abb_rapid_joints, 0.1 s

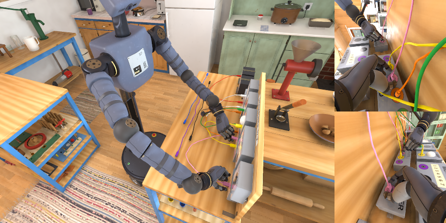R joints 75 26 -115 35 -2 46 21, 733 -208 914, 69 18 -70, -25 97 0, 16, tips 16 26 124, 16 68 126, 7 44 71, -10 41 63, -21 39 57. L joints 31 16 -40 82 29 -33 -60, 671 52 920, 79 11 -61, -19 98 -7, 17, tips 15 -25 124, 15 -69 125, 6 -44 73, -10 -40 66, -22 -39 59. Torso joints 795. Base. Camera 742 -581 1691, -44 56 -70, 82 56 -7
T_ROB_R: MoveAbsJ [74.7,26.4,-114.6,35.2,-2.1,45.9,21.1], vmax, fine, tool0;
T_ROB_R: g_MoveTo 15.6;
T_ROB_R: Set_thumb [15.9,25.6,124.4];
T_ROB_R: Set_index [15.5,68.4,125.7];
T_ROB_R: Set_middle [6.7,43.9,71.3];
T_ROB_R: Set_ring [-10.3,41.3,62.9];
T_ROB_R: Set_little [-21.4,39.0,57.3];
T_ROB_L: MoveAbsJ [30.6,16.1,-40.1,81.5,28.9,-32.8,-59.8], vmax, fine, tool0;
T_ROB_L: g_MoveTo 16.6;
T_ROB_L: Set_thumb [15.0,-24.8,124.0];
T_ROB_L: Set_index [14.8,-69.2,124.9];
T_ROB_L: Set_middle [6.5,-43.6,73.2];
T_ROB_L: Set_ring [-10.1,-39.8,66.2];
T_ROB_L: Set_little [-21.7,-39.0,59.3];
Set_torso [794.9];
Set_base [0.0,0.0,0.0];

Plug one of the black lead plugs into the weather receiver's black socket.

T_ROB_R: MoveAbsJ [77.5,31.4,-117.1,45.5,-0.4,41.1,20.0], vmax, fine, tool0;
T_ROB_R: g_MoveTo 15.4;
T_ROB_R: Set_thumb [14.9,25.6,124.2];
T_ROB_R: Set_index [15.5,68.1,125.7];
T_ROB_R: Set_middle [5.7,43.9,73.3];
T_ROB_R: Set_ring [-10.3,40.8,64.5];
T_ROB_R: Set_little [-21.3,38.9,58.7];
T_ROB_L: MoveAbsJ [26.5,16.6,-38.6,89.0,24.2,-36.6,-56.8], vmax, fine, tool0;
T_ROB_L: Set_thumb [15.0,-24.9,124.1];
T_ROB_L: Set_index [14.7,-68.7,124.7];
T_ROB_L: Set_middle [6.5,-43.8,73.8];
T_ROB_L: Set_ring [-10.1,-39.8,66.4];
T_ROB_L: Set_little [-21.1,-39.2,58.4];
Set_base [0.3,0.0,0.0];
